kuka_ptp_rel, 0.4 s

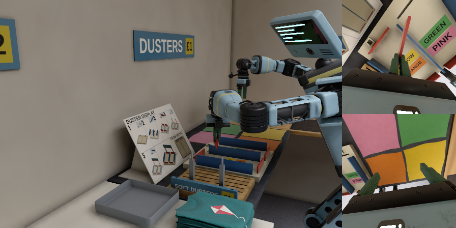R joints 135 46 -101 89 -76 94 -139, 545 -291 252, 0 1 -100, 0 -100 -1, 110. L joints 105 47 -79 102 85 -84 -8, 530 216 129, 9 -16 -98, -87 -48 0, 5. Torso joints 420. Base. Camera 80 1514 551, 46 -86 -21, -88 -47 -1

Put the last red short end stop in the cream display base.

R: PTP_REL {A1 0.33, A2 0.03, A3 0.13, A4 0.06, A5 0.08, A6 0.23, A7 0.07}
L: PTP_REL {A1 1.94, A2 -12.64, A3 -0.74, A4 -14.26, A5 2.13, A6 -1.08, A7 -16.45}
L: GRIP(0.0)
SET_torso({t1 -1.6})
